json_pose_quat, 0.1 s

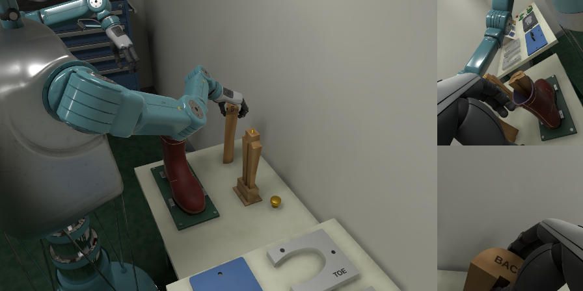R 651 -97 218, 28 12 -95, 61 -79 8, 39, tips 15 16 124, 21 72 125, 4 69 126. L 426 208 382, 1 -10 -99, 2 99 -10, 55, tips 15 -12 125, 21 -81 125, 4 -82 125. Base. Camera -214 -765 924, 60 51 -62, 66 -75 1
{"right": {"position": [0.651, -0.097, 0.218], "rotation": [0.008, -0.933, -0.325, -0.155], "gripper": 0.039, "thumb": [0.015, 0.016, 0.124], "index": [0.021, 0.072, 0.125], "middle": [0.004, 0.069, 0.126]}, "left": {"position": [0.426, 0.208, 0.382], "rotation": [0.004, 0.009, 0.999, -0.050], "gripper": 0.055, "thumb": [0.015, -0.012, 0.125], "index": [0.021, -0.081, 0.125], "middle": [0.004, -0.082, 0.125]}, "base": [0.000, 0.000, 0.000]}

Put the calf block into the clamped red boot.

{"right": {"gripper": 0.021, "thumb": [0.016, 0.030, 0.122], "index": [0.021, 0.063, 0.123], "middle": [0.004, 0.066, 0.124]}, "left": {"position": [0.427, 0.208, 0.381], "index": [0.021, -0.082, 0.125]}}
